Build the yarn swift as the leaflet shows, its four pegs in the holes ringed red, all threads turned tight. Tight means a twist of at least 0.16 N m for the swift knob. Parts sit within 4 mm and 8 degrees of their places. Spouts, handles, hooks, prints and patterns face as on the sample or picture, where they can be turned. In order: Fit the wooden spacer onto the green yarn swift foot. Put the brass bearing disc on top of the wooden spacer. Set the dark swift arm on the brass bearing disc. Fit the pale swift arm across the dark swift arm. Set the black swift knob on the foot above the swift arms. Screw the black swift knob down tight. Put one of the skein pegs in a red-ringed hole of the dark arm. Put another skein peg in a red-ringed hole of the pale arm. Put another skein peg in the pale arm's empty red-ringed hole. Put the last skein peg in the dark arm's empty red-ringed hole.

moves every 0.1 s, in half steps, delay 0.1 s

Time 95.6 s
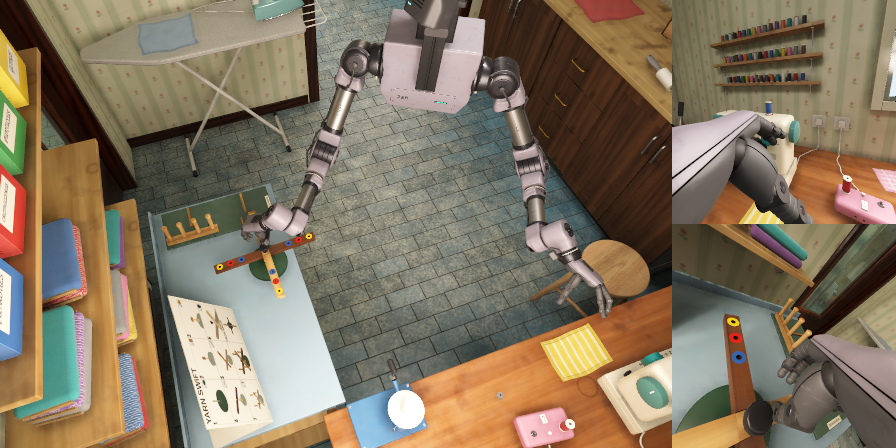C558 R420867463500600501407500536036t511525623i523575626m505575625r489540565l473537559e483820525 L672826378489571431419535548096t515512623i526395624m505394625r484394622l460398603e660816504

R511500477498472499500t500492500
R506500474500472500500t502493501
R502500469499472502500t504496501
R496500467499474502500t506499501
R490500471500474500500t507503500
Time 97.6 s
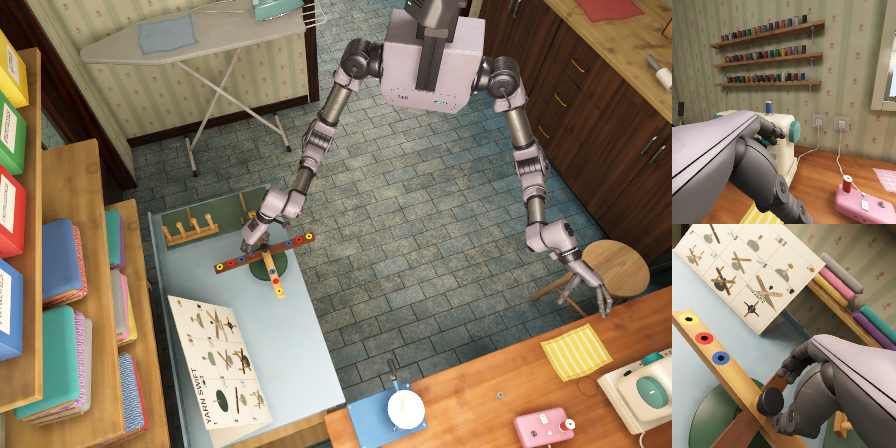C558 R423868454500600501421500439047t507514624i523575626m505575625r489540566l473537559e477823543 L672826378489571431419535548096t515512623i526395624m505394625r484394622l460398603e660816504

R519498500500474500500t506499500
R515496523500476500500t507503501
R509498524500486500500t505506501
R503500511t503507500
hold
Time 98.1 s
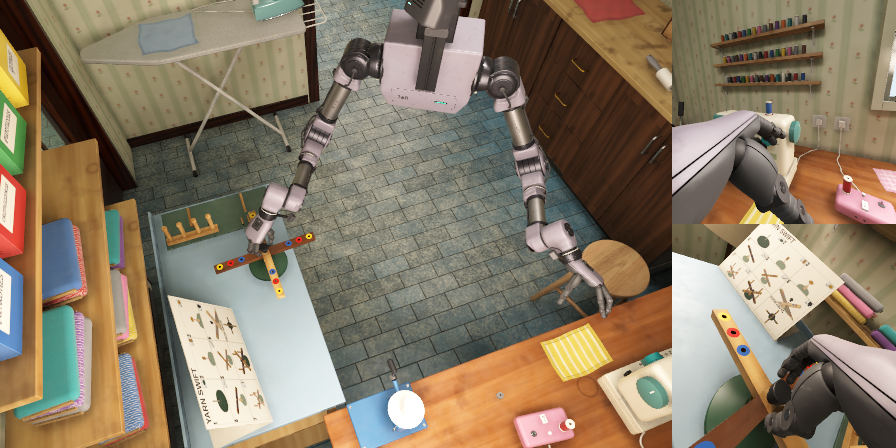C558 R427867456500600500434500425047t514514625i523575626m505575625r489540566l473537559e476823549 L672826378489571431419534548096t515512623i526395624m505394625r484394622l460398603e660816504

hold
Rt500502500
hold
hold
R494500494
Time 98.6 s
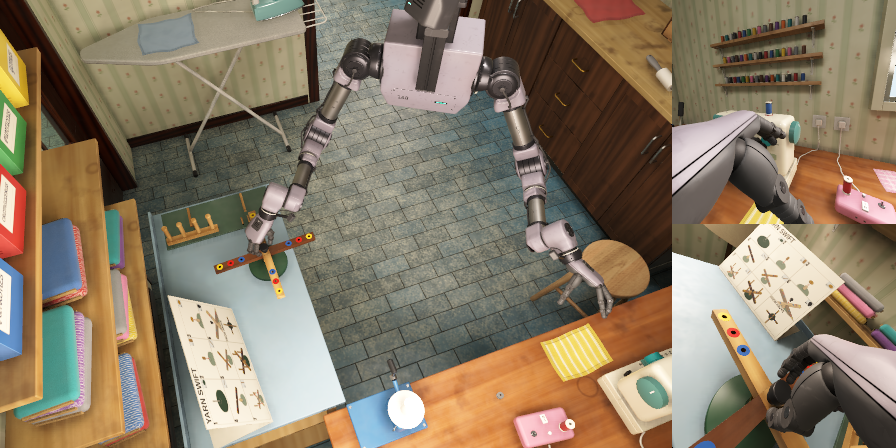C558 R427867456500600500434500425042t515518624i523575626m505575625r489540566l473537559e476823549 L672826378489571431419535548096t515512623i526395624m505394625r484394622l460398603e660816504

R491502488500498500500
R494502483
R502500478500496500500
R502500473500494500500
R499498469500494500500
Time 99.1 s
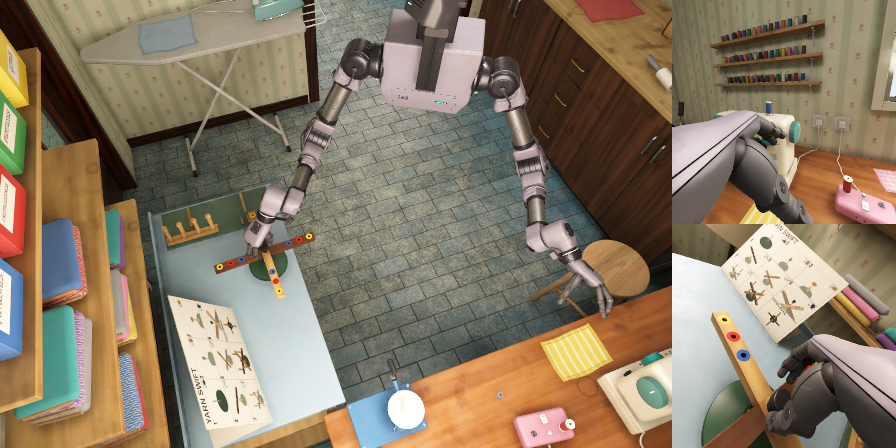C558 R426868452500600501436500423047t514513624i523575626m505575625r489540566l473537559e476822545 L672826378489571431419535548096t515512623i526395624m505394625r484394622l460398603e660816504

R491498472498496499500t502508500
R485498477497496501500t501511500
R477498488499494502500t500513499
R470500499501494503500t497513499
R469500509501494503500t495510499
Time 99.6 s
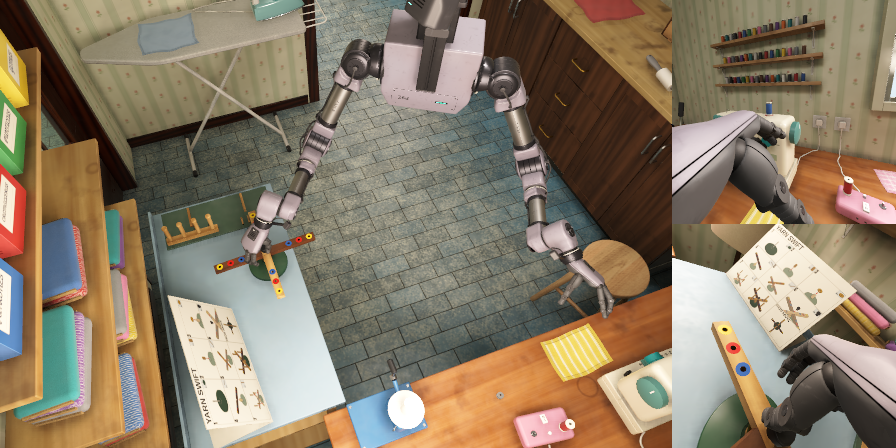C558 R424868446501600500439500421043t521517625i523575626m505575625r489540566l473537559e475821539 L672825378489571431419535548096t515512623i526395624m505394625r484394622l460398603e660816504

R470500519502494501500t493506499
R479504527502494501500t492499500
R493506531500494500500t493493501
R507506527500494500500t494490501
R516506521500494500500t497488501
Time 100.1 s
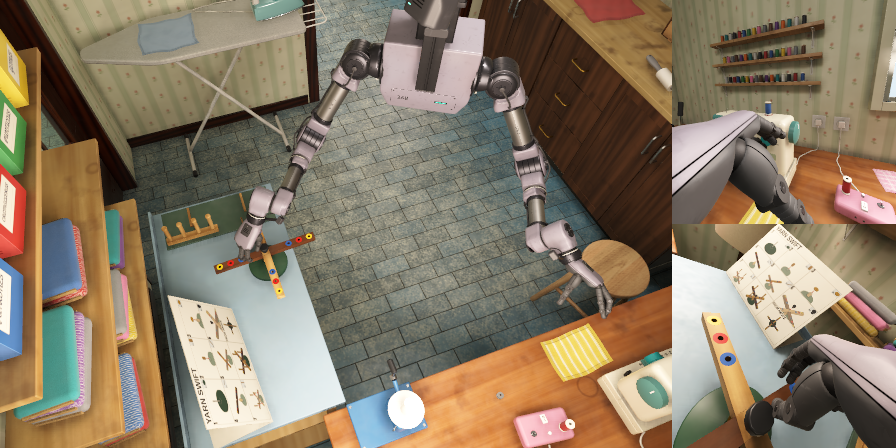C558 R419867451500600500443500418030t513530623i523575626m505575625r489540566l473537559e470819543 L672826378489571431419534548096t515512623i526395624m505394625r484394622l460398603e660816504

R524506514501494498500t500486501
R527504505501494498500t502488501
R532502493500494500500t504490501
R531502483498496499500t506495501
R523502477498496499500t508500501
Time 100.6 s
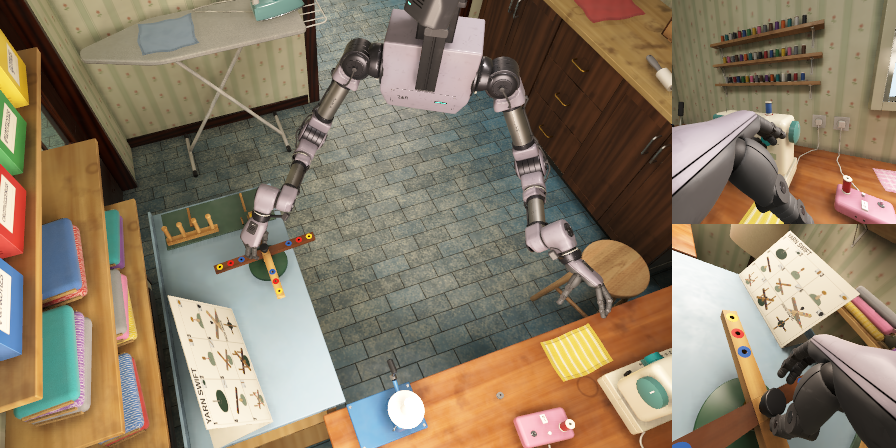C558 R425868453500600501448500415049t508511624i523575626m505575625r489540566l473537559e472821547 L672826378489571431419535548096t515512623i526395624m505394625r484394622l460398603e660816504

R511500474500496500500t508505501
R499498474500496500500t506509500
R490498478500494500500t503511500
R480498486500494500500t500512500
R473498495499496502500t498512499
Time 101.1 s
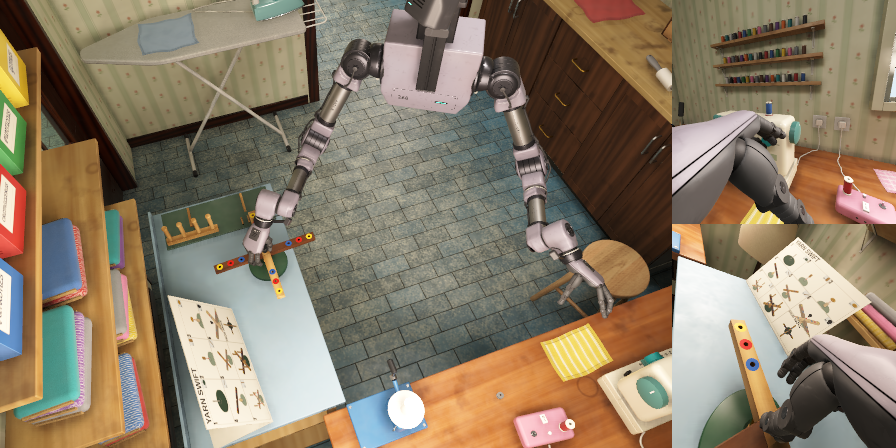C558 R426868447501600500452501412049t520512625i523575626m505575625r489540566l473537559e474821541 L672826378489571431419535548096t515512623i526395624m505394625r484394622l460398603e660816504

R469500505499494502500t497510499
R469500517t492507499
R476502525502494501500t490501500
R489506531502492501500t491494501
R503506530t492489501
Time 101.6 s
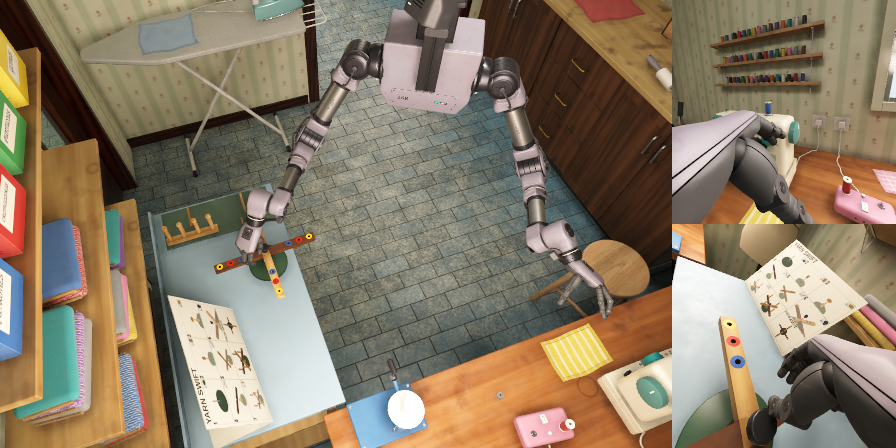C558 R420867448500600500455500411029t518531623i523575626m505575625r489540566l473537559e469818541 L672826378489571431419535548096t515512623i526395624m505394625r484394622l460398603e660816504

R514508527500494500500t495486502
R524508519501494498500t497484502
R529506510501494498500t501484502
R532504498500494500500t503488501
R530504492500496500500t506494500
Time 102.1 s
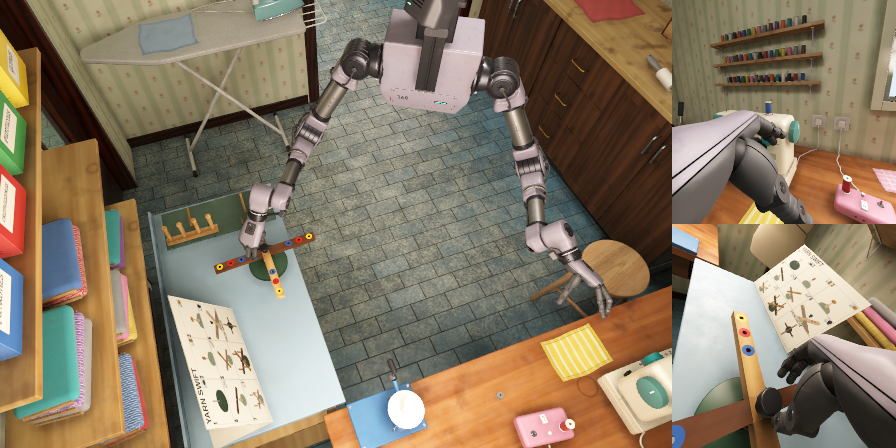C558 R424868453500600500461500408047t508514624i523575626m505575625r489540566l473537559e468819548 L671826378489571431419534548096t515512623i526395624m505394625r484394622l460398603e660816504

R518498508498496499500t507500500
R505496526498496499500t506504500
R498498527t503506500
R499500509501498498500t501506500
R501500498t500505500
